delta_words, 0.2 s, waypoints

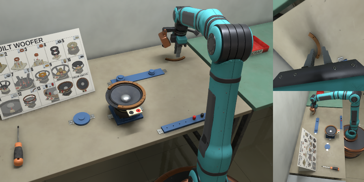R 244 853 1287, 0 100 0, 18 0 -98, 24. Camera 901, 2 66 75, 100 -3 0

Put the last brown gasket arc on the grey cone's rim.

R right 1 down 11 away 1 tipaway 0
